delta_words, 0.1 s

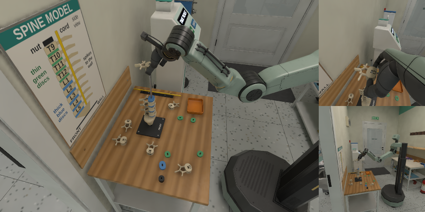R -44 417 654, -49 86 12, 22 -1 98, 26, tips 22 25 129, 22 86 131, 8 54 76, -13 52 67. Base. Camera 825, -1 71 71, 100 1 0

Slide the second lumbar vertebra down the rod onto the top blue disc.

R down 35 close 15t502508498i501491498m500500500r500500500 B500500500
